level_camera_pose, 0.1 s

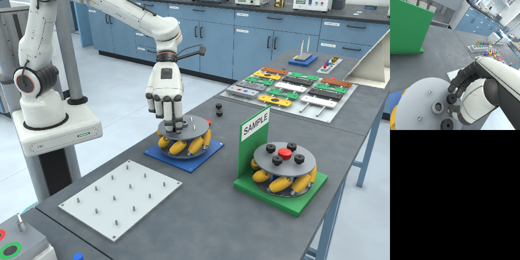R -73 504 946, 0 100 0, -1 0 -100, 26, tips 14 40 176, 34 88 178, 8 86 176, -14 60 81, -31 59 74. Camera 616, -1 48 87, 100 2 0
R482626487500600500499500400026t500500500i500500500m500500500r500500500l500500500

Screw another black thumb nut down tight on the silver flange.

R482626487500600500499500400032t506500501i499505500m501508501r500497509l501497508
